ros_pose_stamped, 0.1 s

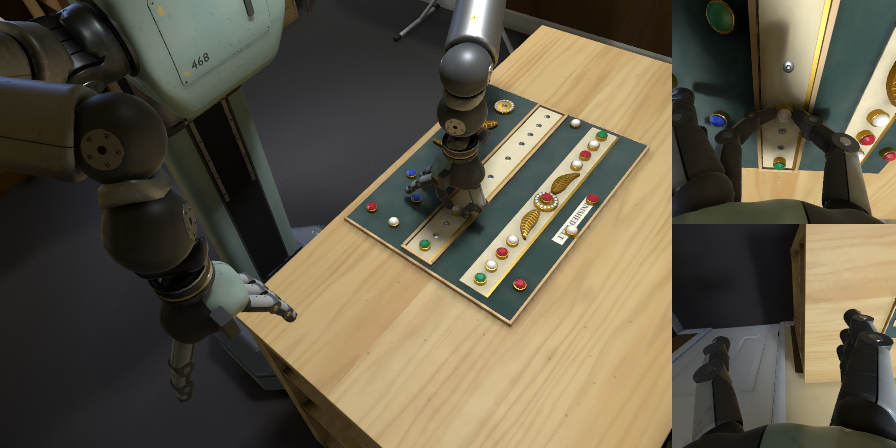R 510 -327 263, 0 0 -100, 0 100 0, 126, tips 0 -75 145, 23 74 147, 0 74 147, -23 74 147. L 493 163 35, 0 0 -100, 100 1 0, 19, tips 0 19 145, 23 -97 134, 0 -17 147, -23 -97 134. Base. Camera 849 -377 822, -51 36 -78, 71 69 -15
right_pose: {position: {x: 0.5103, y: -0.3274, z: 0.2628}, orientation: {x: 0.000, y: -1.000, z: 0.000, w: 0.001}}
right_gripper: {position: 0.1261}
right_thumb: {thumb_x: 0.0000, thumb_y: -0.0753, thumb_z: 0.1451}
right_index: {index_x: 0.0230, index_y: 0.0736, index_z: 0.1467}
right_middle: {middle_x: 0.0000, middle_y: 0.0736, middle_z: 0.1467}
right_ring: {ring_x: -0.0230, ring_y: 0.0736, ring_z: 0.1467}
left_pose: {position: {x: 0.4934, y: 0.1625, z: 0.0348}, orientation: {x: -0.702, y: -0.712, z: -0.002, w: 0.001}}
left_gripper: {position: 0.0189}
left_thumb: {thumb_x: 0.0000, thumb_y: 0.0192, thumb_z: 0.1446}
left_index: {index_x: 0.0230, index_y: -0.0970, index_z: 0.1336}
left_middle: {middle_x: 0.0000, middle_y: -0.0174, middle_z: 0.1469}
left_ring: {ring_x: -0.0230, ring_y: -0.0970, ring_z: 0.1336}
base: {forward: 0.0000, left: 0.0000, turn_left: 0.000}

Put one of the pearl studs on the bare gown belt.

right_pose: {position: {x: 0.5103, y: -0.3273, z: 0.2629}, orientation: {x: 0.000, y: -1.000, z: -0.001, w: 0.001}}
left_pose: {position: {x: 0.4943, y: 0.1621, z: 0.0352}, orientation: {x: -0.703, y: -0.712, z: -0.002, w: 0.001}}
left_gripper: {position: 0.0208}
left_thumb: {thumb_x: 0.0000, thumb_y: 0.0201, thumb_z: 0.1445}
left_index: {index_x: 0.0230, index_y: -0.0969, index_z: 0.1337}
left_middle: {middle_x: 0.0000, middle_y: -0.0180, middle_z: 0.1466}
left_ring: {ring_x: -0.0230, ring_y: -0.0969, ring_z: 0.1337}
